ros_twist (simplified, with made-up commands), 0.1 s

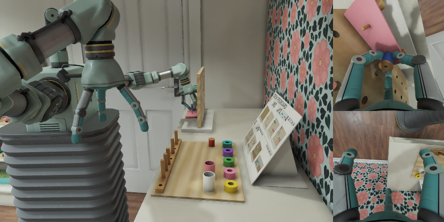R 304 -409 351, 0 0 -100, 57 82 0, 142, tips 0 -82 147, 71 41 147, -71 41 147. L 538 622 121, 26 -2 -96, -95 15 -26, 29, tips 0 20 146, 19 -12 146, -22 -13 146. Base. Camera 470 -952 530, -6 96 -26, 100 5 -5

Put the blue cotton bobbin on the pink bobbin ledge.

right_twist: {linear: {x: 0.000, y: 0.000, z: 0.000}, angular: {x: 0.00, y: 0.00, z: 0.00}}
right_gripper: {position: 0.142}
right_thumb: {thumb_x: 0.000, thumb_y: 0.000, thumb_z: 0.000}
right_index: {index_x: 0.000, index_y: 0.000, index_z: 0.000}
right_middle: {middle_x: 0.000, middle_y: 0.000, middle_z: 0.000}
left_twist: {linear: {x: 0.000, y: 0.000, z: 0.000}, angular: {x: 0.00, y: 0.00, z: 0.00}}
left_gripper: {position: 0.038}
left_thumb: {thumb_x: 0.000, thumb_y: 0.041, thumb_z: 0.001}
left_index: {index_x: 0.029, index_y: -0.016, index_z: 0.001}
left_middle: {middle_x: -0.031, middle_y: -0.018, middle_z: 0.001}
cmd_vel: {linear: {x: 0.000, y: 0.000}, angular: {z: 0.00}}
